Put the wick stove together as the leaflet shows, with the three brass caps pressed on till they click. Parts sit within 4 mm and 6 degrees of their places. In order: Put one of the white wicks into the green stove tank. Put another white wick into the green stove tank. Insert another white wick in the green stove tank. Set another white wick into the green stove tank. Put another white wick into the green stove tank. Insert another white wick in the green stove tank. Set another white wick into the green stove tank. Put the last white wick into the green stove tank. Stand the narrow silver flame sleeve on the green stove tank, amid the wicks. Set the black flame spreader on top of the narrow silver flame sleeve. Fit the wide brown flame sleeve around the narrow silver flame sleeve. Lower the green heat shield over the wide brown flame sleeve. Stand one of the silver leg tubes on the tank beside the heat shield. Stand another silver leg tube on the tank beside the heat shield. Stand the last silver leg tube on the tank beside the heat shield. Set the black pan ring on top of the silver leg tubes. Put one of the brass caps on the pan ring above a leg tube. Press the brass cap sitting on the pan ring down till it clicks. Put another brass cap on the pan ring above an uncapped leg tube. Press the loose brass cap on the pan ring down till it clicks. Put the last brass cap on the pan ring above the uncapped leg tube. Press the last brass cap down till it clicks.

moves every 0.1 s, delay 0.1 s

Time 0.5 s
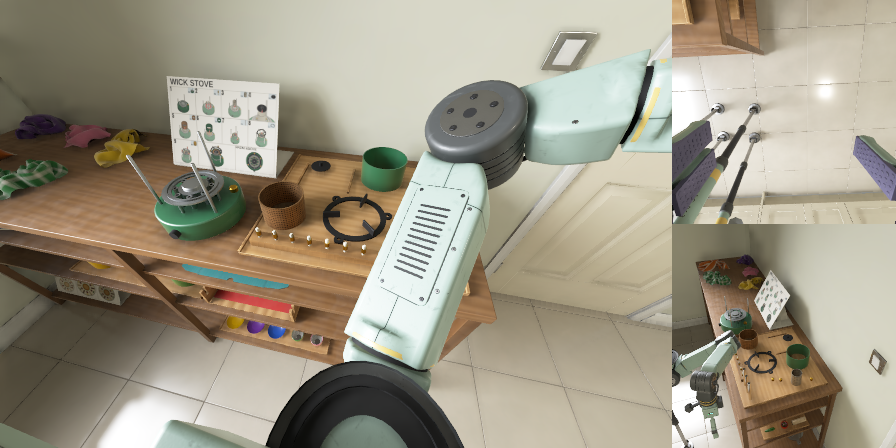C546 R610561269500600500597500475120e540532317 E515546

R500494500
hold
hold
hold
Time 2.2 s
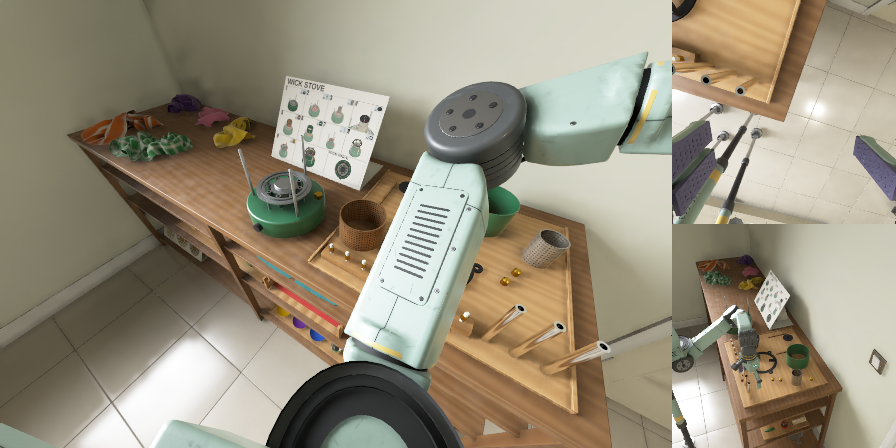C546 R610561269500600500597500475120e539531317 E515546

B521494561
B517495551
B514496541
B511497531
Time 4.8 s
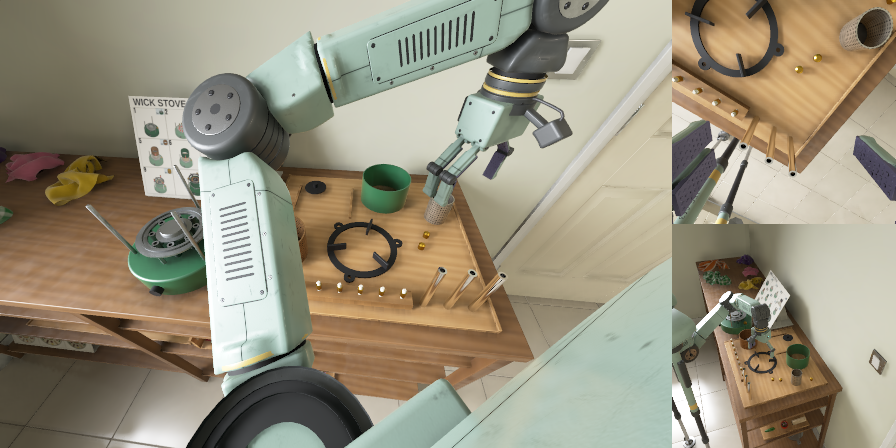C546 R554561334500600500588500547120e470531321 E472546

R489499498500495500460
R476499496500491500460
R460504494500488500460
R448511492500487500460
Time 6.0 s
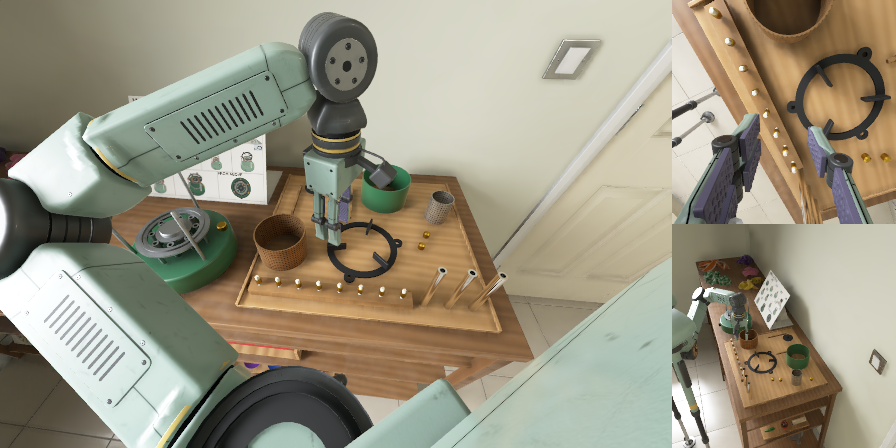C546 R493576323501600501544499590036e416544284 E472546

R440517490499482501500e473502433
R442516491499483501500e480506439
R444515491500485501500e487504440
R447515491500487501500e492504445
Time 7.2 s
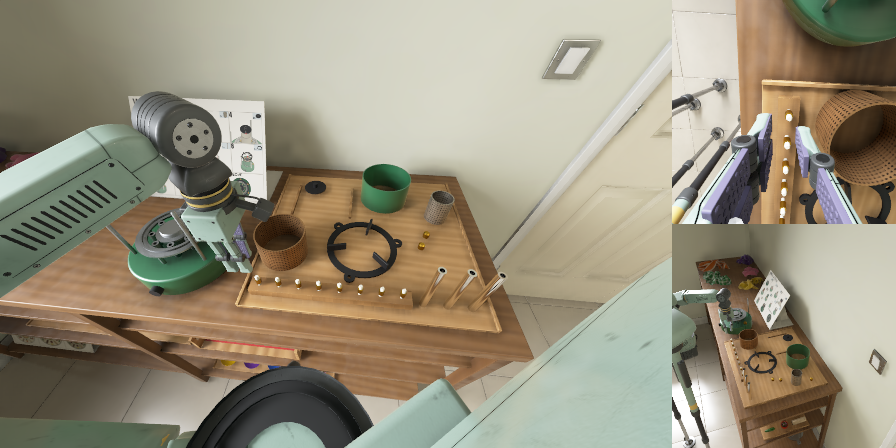C546 R454590317500600500505500600022e405550244 E472546

R504500502500512500500e502495503
R506500503500518500500e503490502
R507500504500521500500e501496507
R506500503500517500500
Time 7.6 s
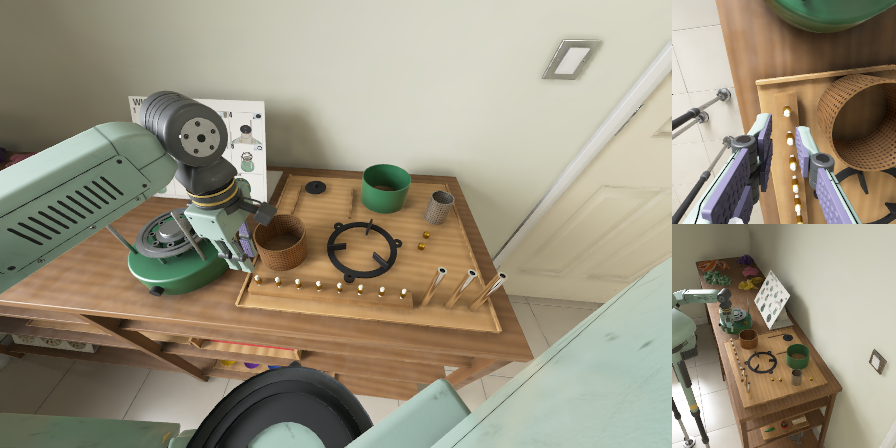C546 R457590318500600500532500595022e406548246 E472546

R503500502500511500500
R501500501500505500500
hold
R500500500
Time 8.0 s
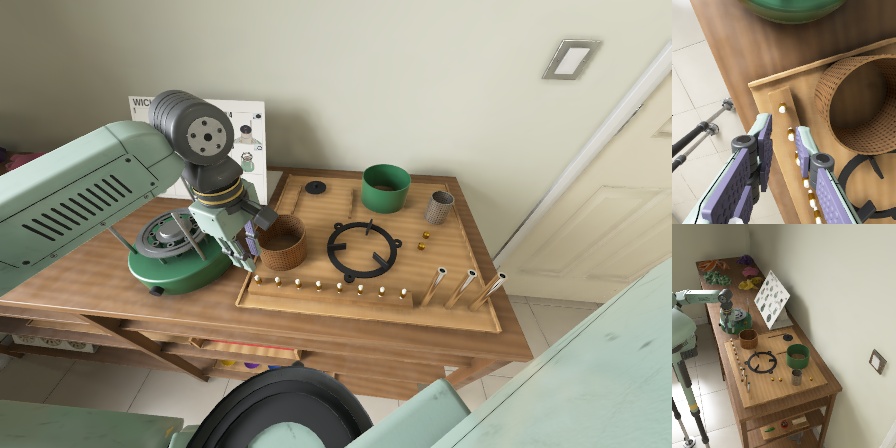C546 R457590319500600500539500592022e405549248 E472546

hold
R500502500
R498511500
R496523500
R497534500
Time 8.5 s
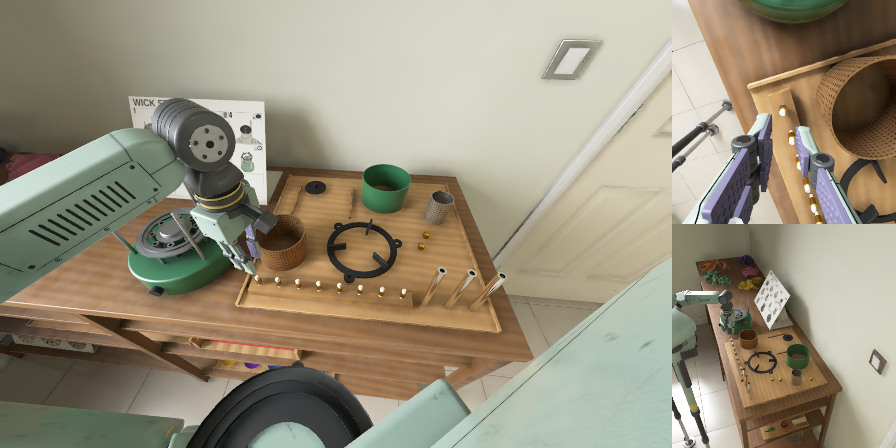C546 R457595319500600500539500592022e404552247 E472546

R499539501
R500531500
R500519500500500500485
R500510500
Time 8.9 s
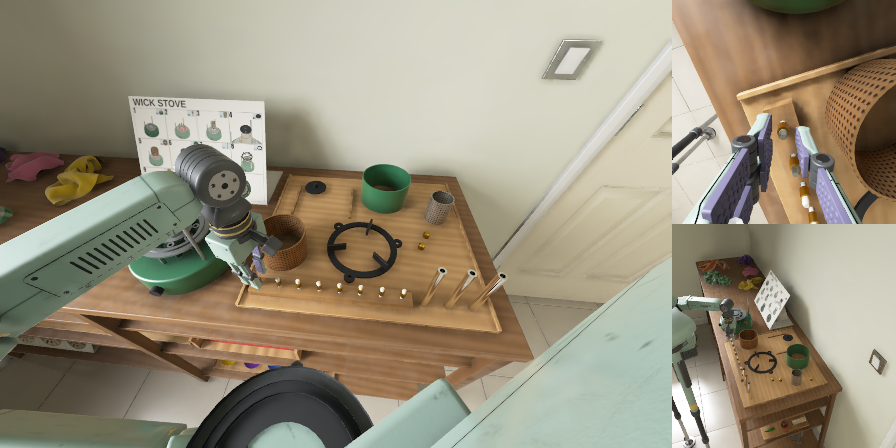C546 R456609319500600500539500592020e403559247 E472546

hold
hold
hold
hold
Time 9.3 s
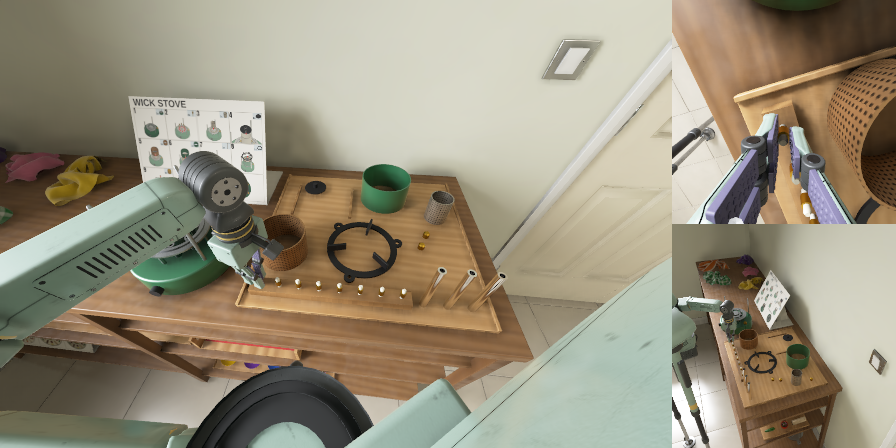C546 R456609319500600500539500592010e403559247 E472546

R500498500500500500496
R500488500
R499476501
R493466507500498500500
R485462515500495500500
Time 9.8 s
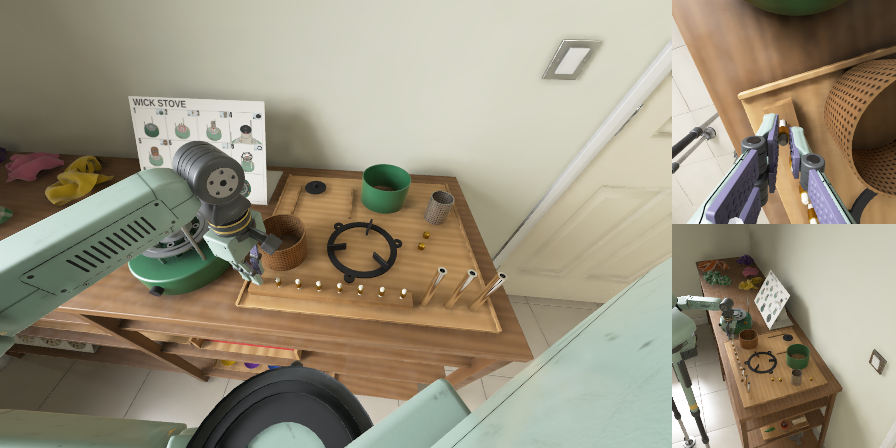C546 R456602319500600500538500592010e404555247 E472546

R474462525500493500500
R466465533500491500500
R461468536500490500500
R458471535500490501500
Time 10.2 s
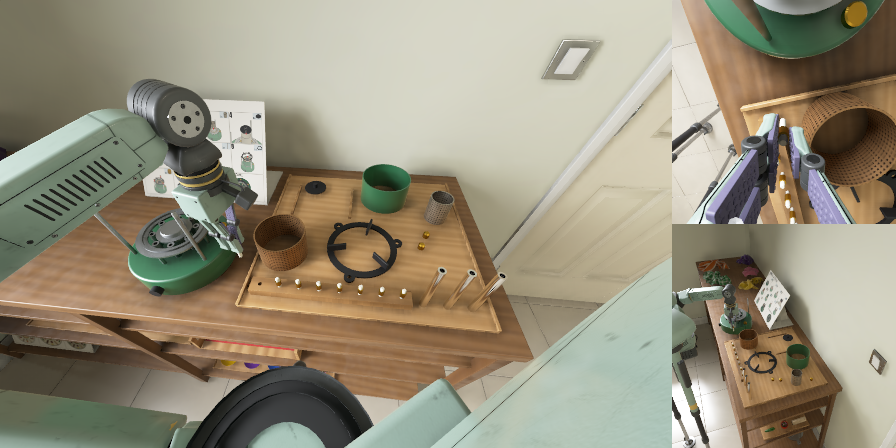C546 R441584333501600500525500597010e406548253 E472546

R453476533500489501500
R448482529501488501500
R444490522501488501500
R440496517501488502500
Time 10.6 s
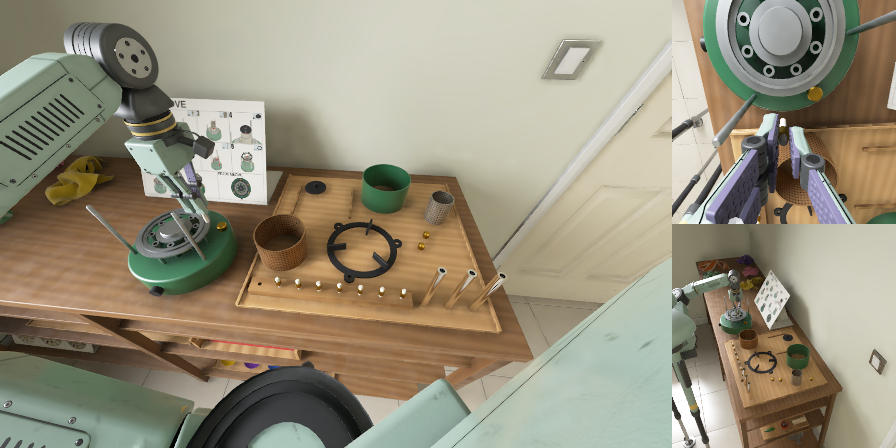C546 R419575345502600500508500600010e408544261 E472546

R440502513500490502500
R444508510500491501500
R458515507500493501500
R474520504501495502500
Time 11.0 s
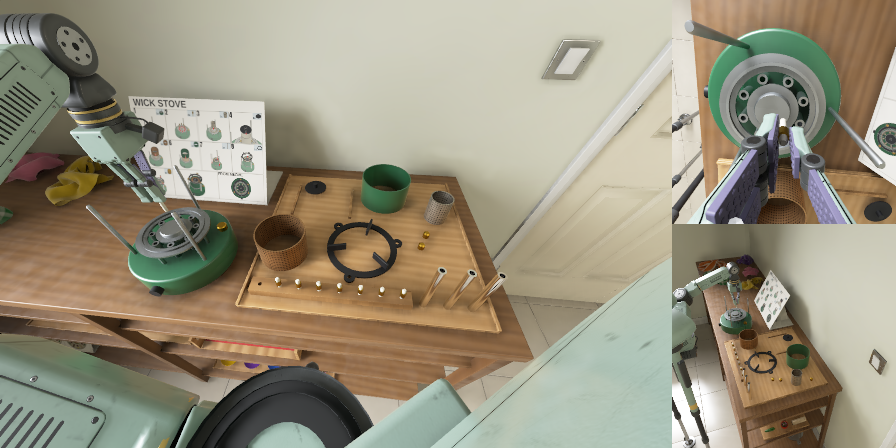C546 R396578349502600499495501600010e408546265 E472546

R489519502501497502500
R496516500
R499510500500500500500
hold
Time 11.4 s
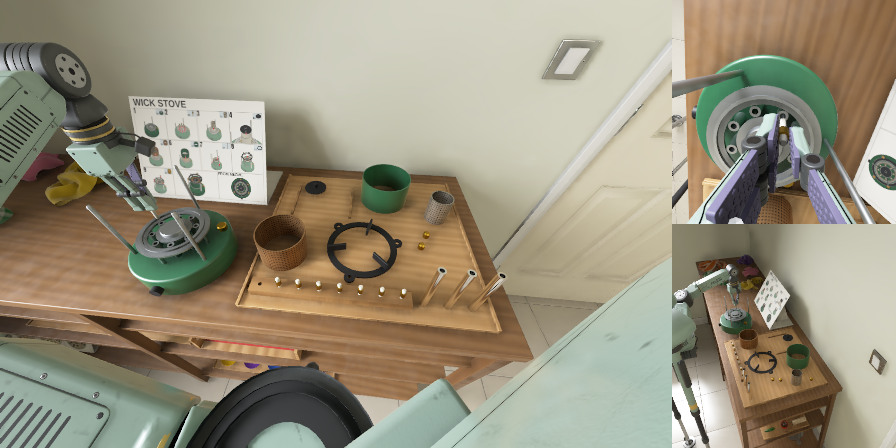C546 R393584350500600500492500600010e407550264 E472546

hold
hold
R500501500
R500503499
R500505499
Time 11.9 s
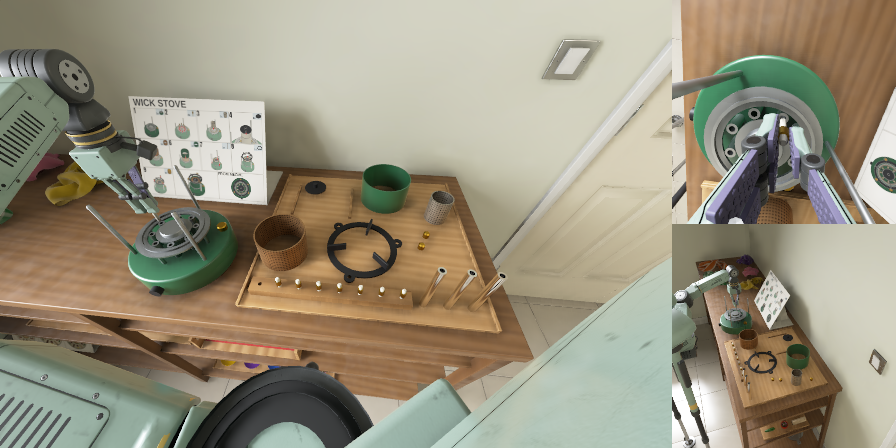C546 R393585349500600500492500600010e407550264 E472546

R500505500
R501505500
R501506500
R500506500
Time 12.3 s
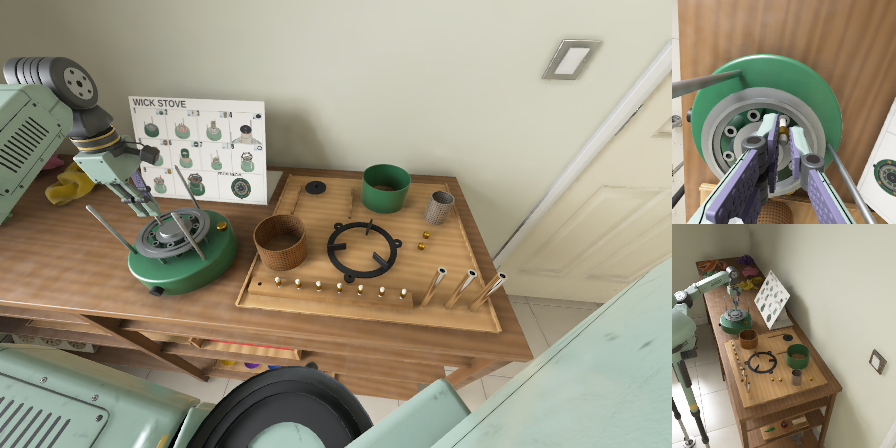C546 R394588349500600500492500600010e406551263 E472546

R499506500
R500505500
R500505500
R500506500
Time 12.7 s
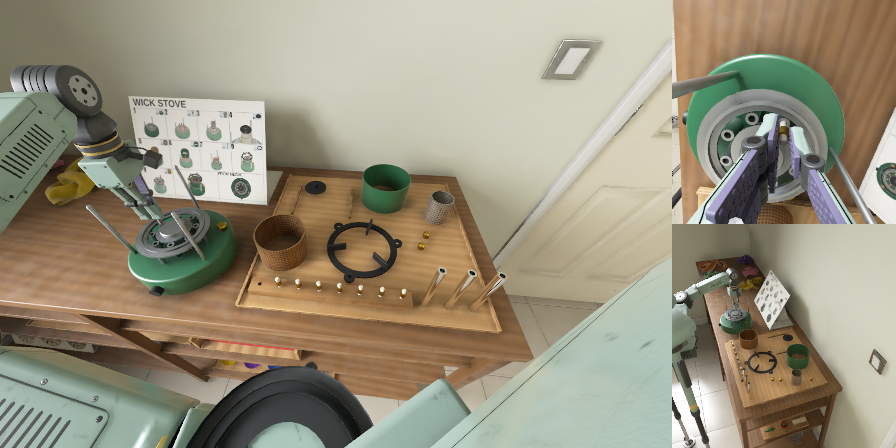C546 R394590349500600500492500600010e406552263 E472546

R500506500
R500506500
R500505500
hold
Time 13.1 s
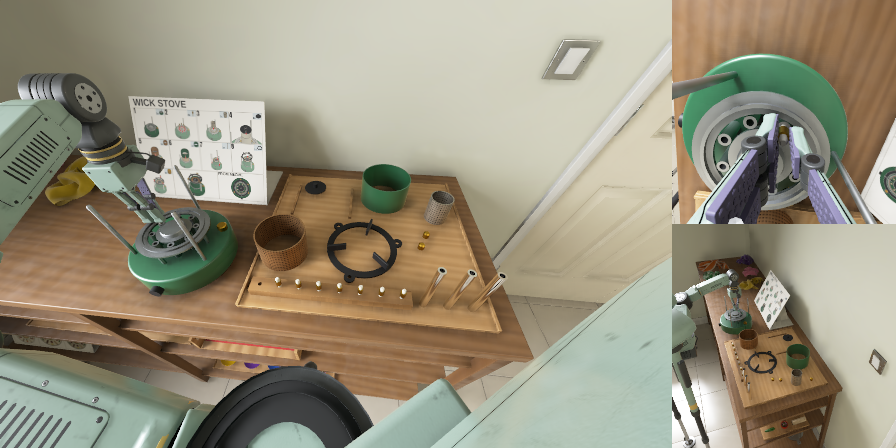C546 R394593349500600500492500600010e405554262 E472546

hold
hold
R500499500500500500510
R500500500500500500508
hold
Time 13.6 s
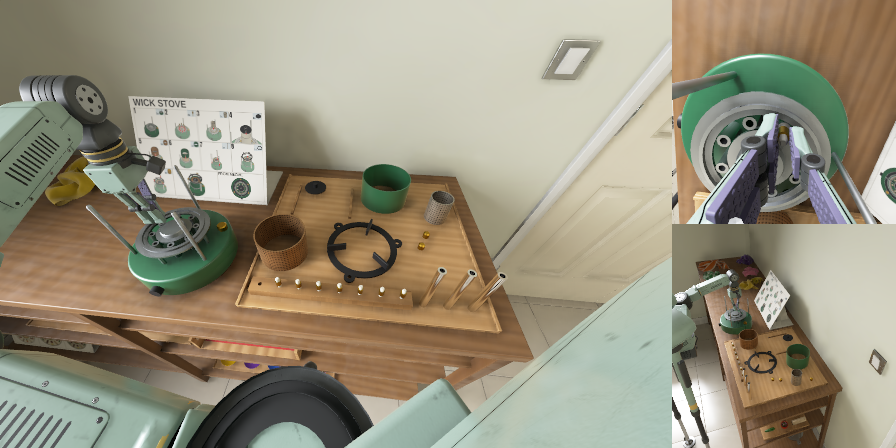C546 R394593349500600500492500600018e405554262 E472546

hold
R501495500
R502485500
R509477499
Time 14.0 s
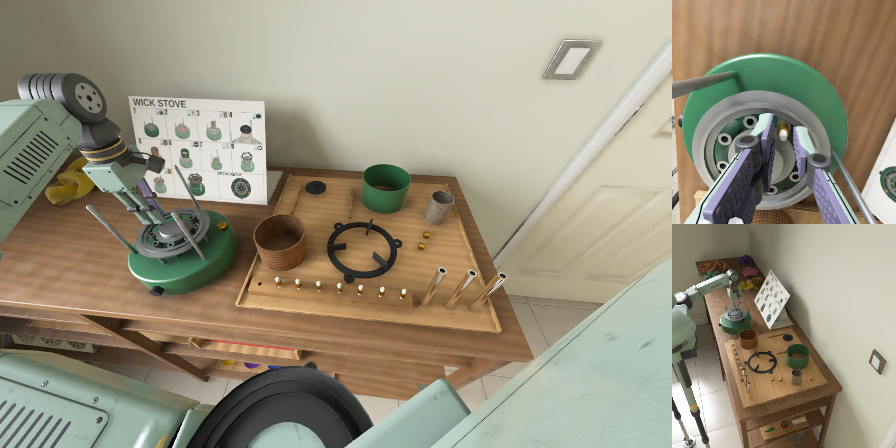C546 R394588349500600500492500600018e406552263 E472546

R527475496500501500500
R544479494500502500500
R555489492500503500500
R559498489499503500500
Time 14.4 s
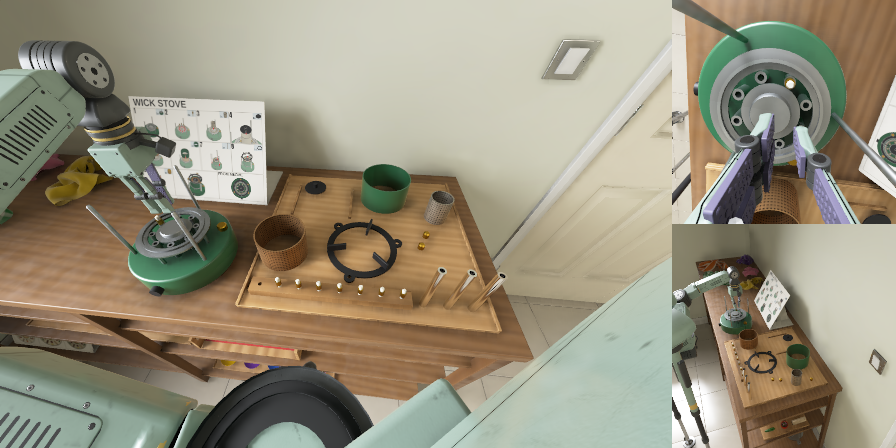C546 R411581347500600501495499600018e407547261 E472546

R560502486499503499500e502492493
R558504483500502499500e501494492
R556507477500502499500e500497491
R554510472500503499500
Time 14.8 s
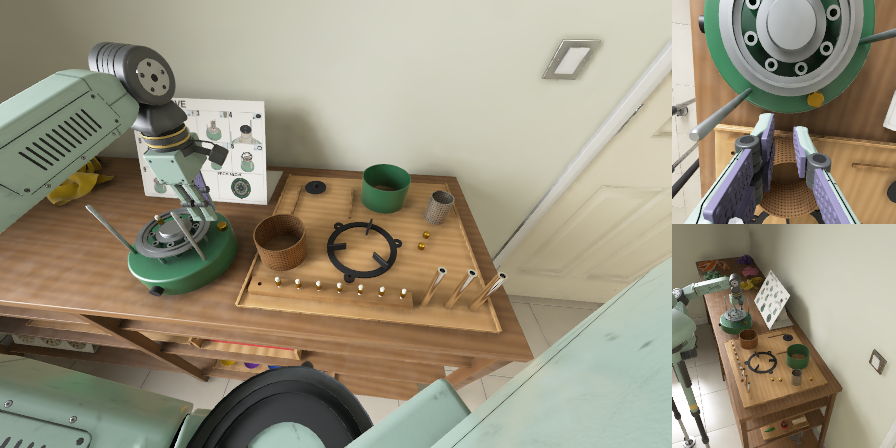C546 R437583340499600501499499600018e408544257 E472546

R550512468499503499500
R548513465499502499504
R546514463499502499500
R541514466500502499500
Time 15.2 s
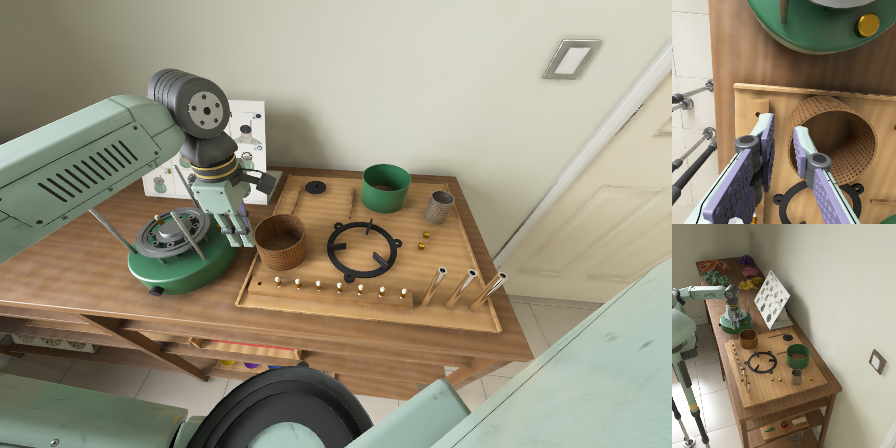C546 R458588325499600500503500600022e407544252 E472546

R530511475500502498500
R520509484
R509511493499501499500
R503510498
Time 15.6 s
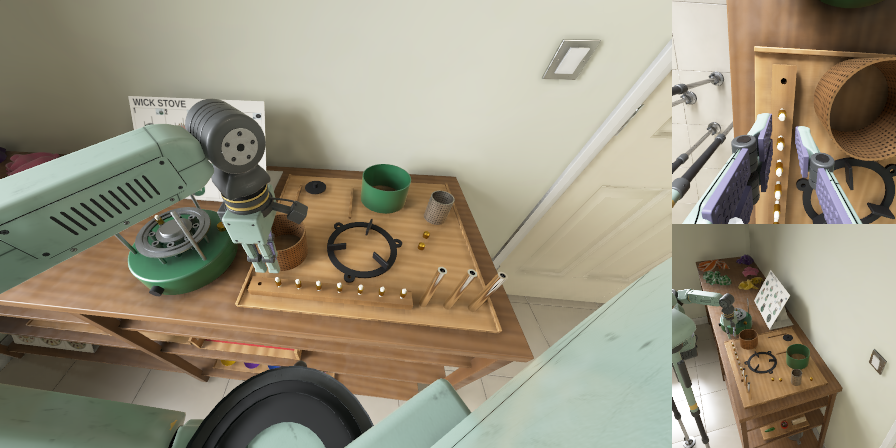C546 R467593318500600501505499600022e407544251 E472546

R500505500
R500502500
R500500500
hold
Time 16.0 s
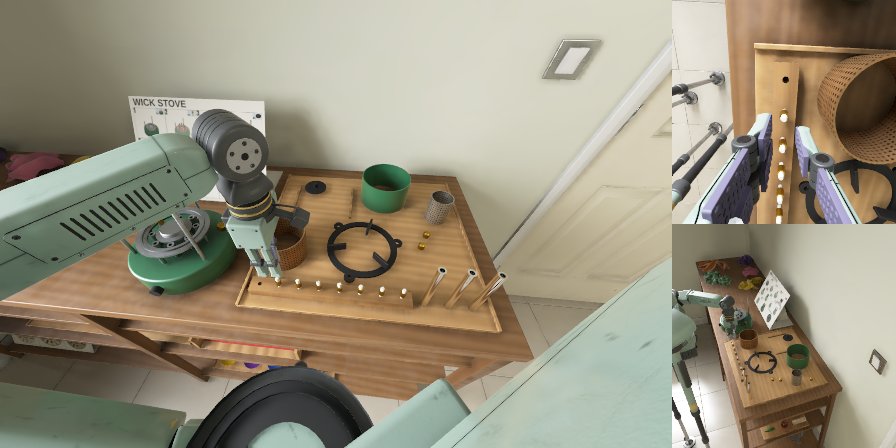C546 R467595317500600500505500600022e407545251 E472546

R500503500
R500511500
R500520501
R500527501
R500527500
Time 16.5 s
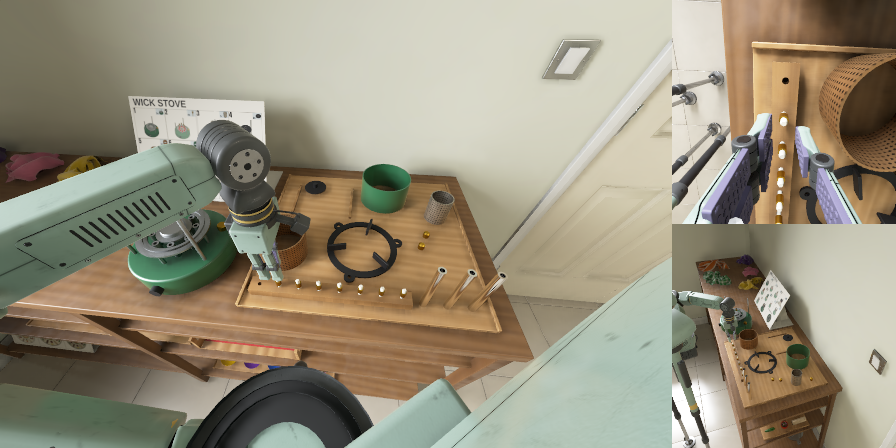C546 R467603318500600500505500600022e406548252 E472546

R500520500
R500512500500500500485
R500505500
hold
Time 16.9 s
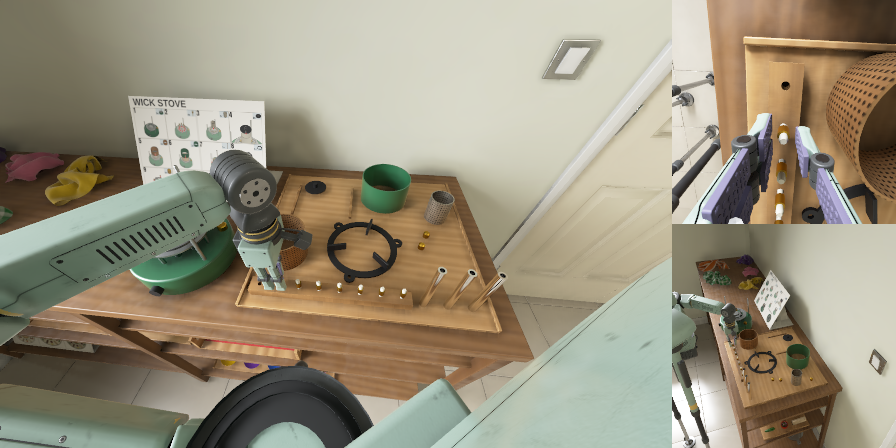C546 R467609318500600500505500600019e405551252 E472546

hold
hold
hold
R500495500500500500496
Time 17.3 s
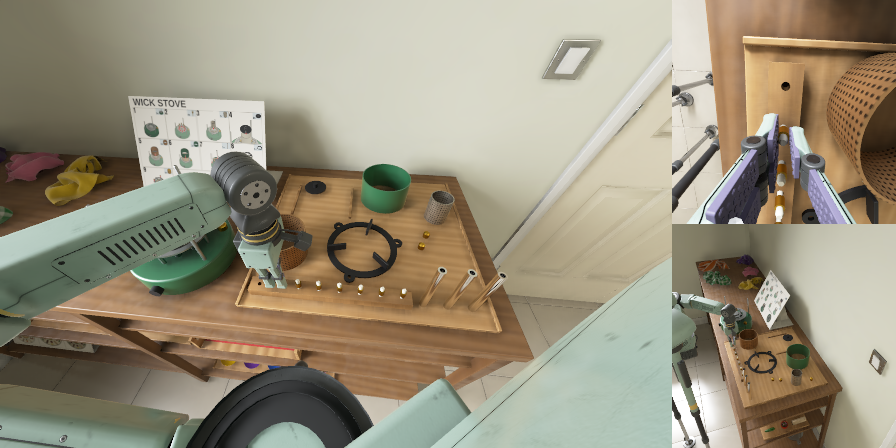C546 R467609318500600500505500600010e405551252 E472546

R500484500
R497473502
R491465508500499500500
R482461517500498500500
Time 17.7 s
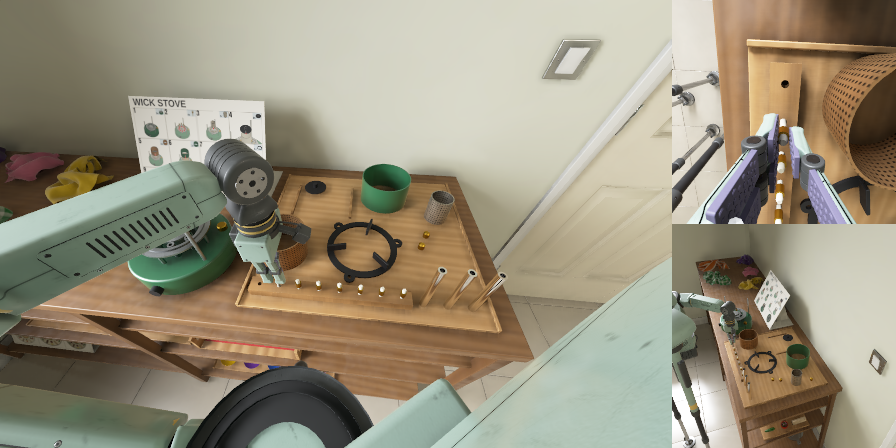C546 R465598319500600500504500600010e406547251 E472546

R471462526500498500500e506486504
R464465532500498500500
R461466534500498500500
R459470532500498501500
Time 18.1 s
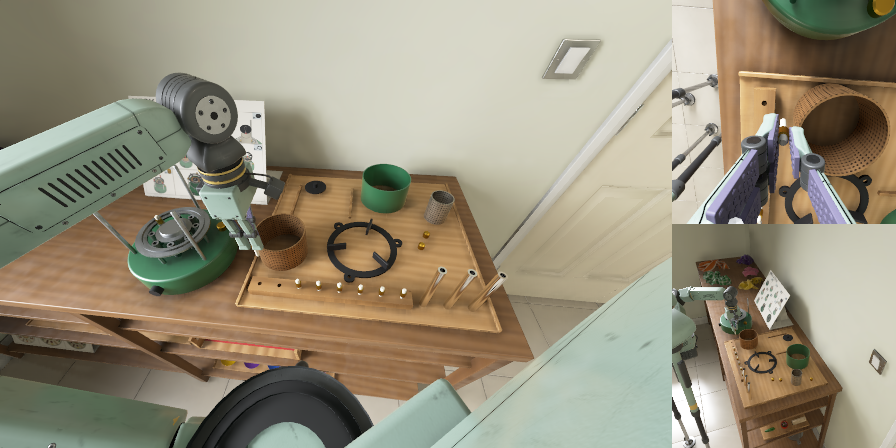C546 R451582332501600500501500600010e408542255 E472546

R454473530500497501500
R449478525500497501500
R444486518501497502500
R440494510501497502500
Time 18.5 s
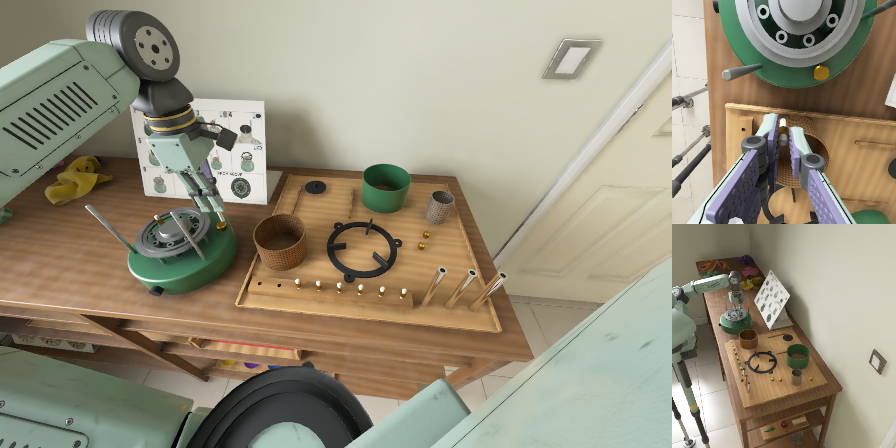C546 R429572342501600500497500600010e409541259 E472546

R439502502500498501500
R439509497500498501500
R440513495500498501500
R448516494500498501500
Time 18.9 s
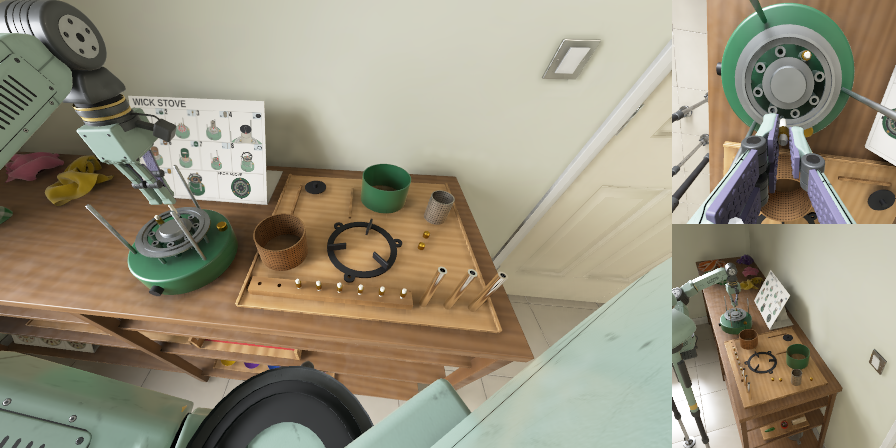C546 R403574342501600500494500600010e408545258 E472546

R464520495500498501500
R481521498
R492520499
R498515499
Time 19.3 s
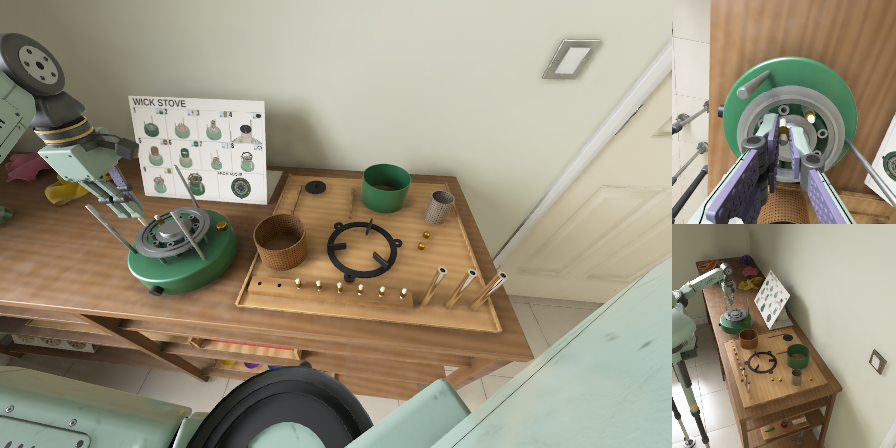C546 R393582341501600500492500600010e406549256 E472546

R500507500
hold
hold
hold
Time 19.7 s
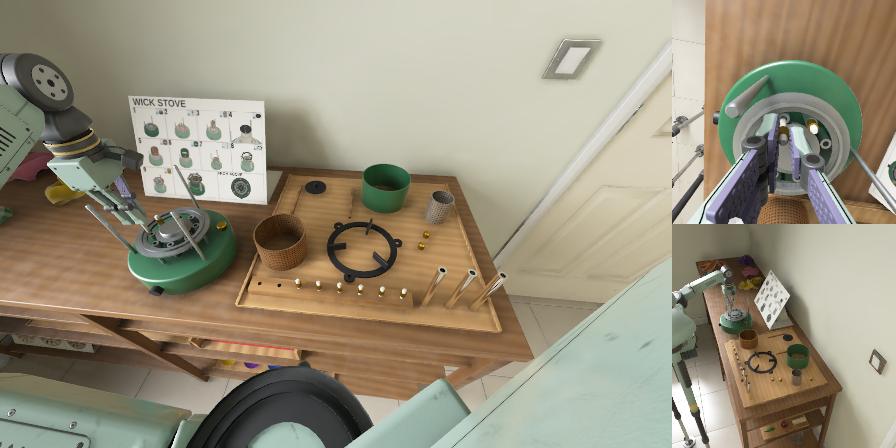C546 R393584340500600500492500600010e405550255 E472546

R500501500
R500503500
R500504500
R500505500e500498498
R500505500e501496496
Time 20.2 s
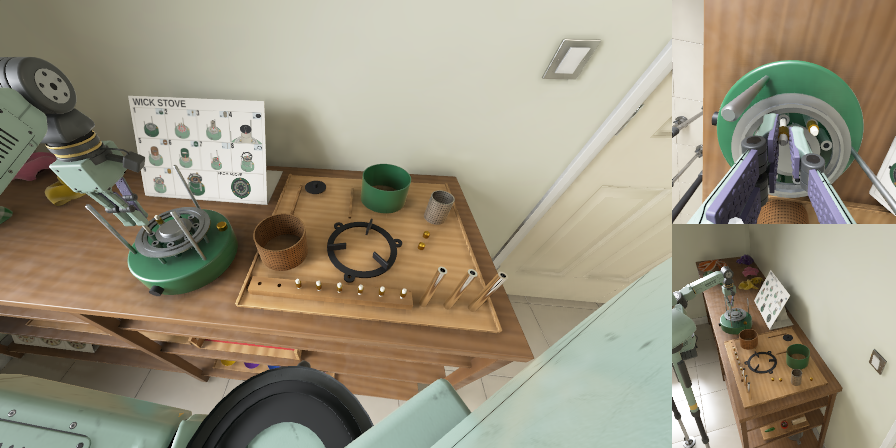C546 R393586340500600500492500600010e405551255 E472546

R500505500e501497497
R500506500e500500498
R500506500e500500498
R500506500e500499498
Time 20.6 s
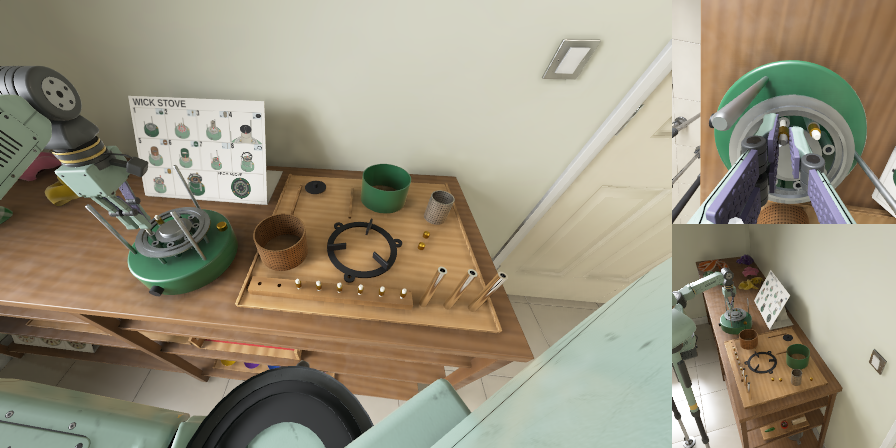C546 R392589340500600500492500600010e405550254 E472546

R500506500e500499498
R500505500e500499498
R500505500e500500498
R500506500
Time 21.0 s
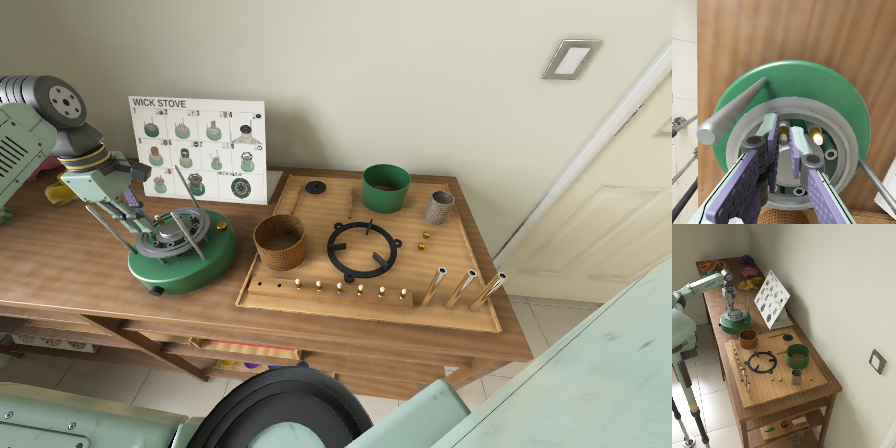C546 R393591340500600500492500600010e405550253 E472546

R500506500
R500506500
R500504500
hold
